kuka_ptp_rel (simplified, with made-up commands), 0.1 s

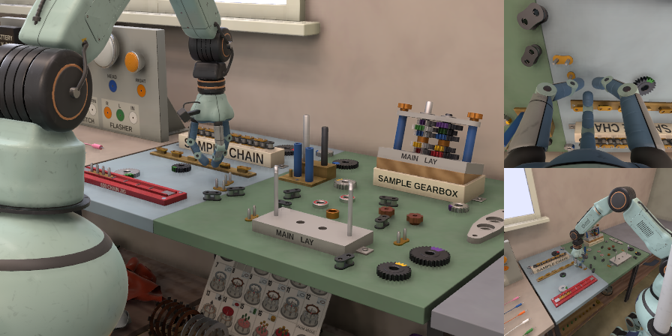R joints -16 37 94 -3 41 -44, 497 155 53, 0 1 -100, 46 89 1, 16, tips 0 -15 146, 14 8 146, -14 8 146. Torso joints 258. Base. Camera -628 -909 480, 73 62 -28, 64 -77 -1

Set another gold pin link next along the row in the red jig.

PTP_REL {A1 1.07, A2 0.59, A3 -1.18, A4 0.65, A5 0.61, A6 -3.95}
GRIP(15.6)
